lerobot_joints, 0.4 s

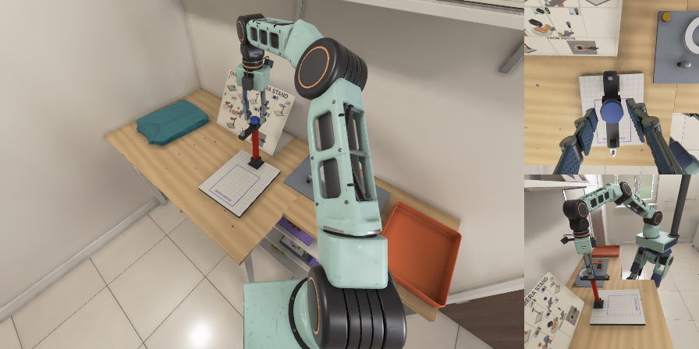R joints 5 54 36 52 -29 82 -129, 664 118 287, 0 0 -100, -47 -88 0, 51. Torso joints 382. Base. Camera -4 130 753, 63 -4 -78, -6 -100 0
{"j1.pos": 4.8, "j2.pos": 53.7, "j3.pos": 36.3, "j4.pos": 51.9, "j5.pos": -28.8, "j6.pos": 81.9, "j7.pos": -128.9, "grip.pos": 37, "t1.pos": 382.0, "forward.pos": 0.0, "left.pos": 0.0, "turn_left.pos": 0.0}

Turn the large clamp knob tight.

{"j1.pos": 4.8, "j2.pos": 53.7, "j3.pos": 36.3, "j4.pos": 51.9, "j5.pos": -28.8, "j6.pos": 81.9, "j7.pos": -128.8, "grip.pos": 21, "t1.pos": 382.0, "forward.pos": -0.1, "left.pos": 0.2, "turn_left.pos": 0.0}
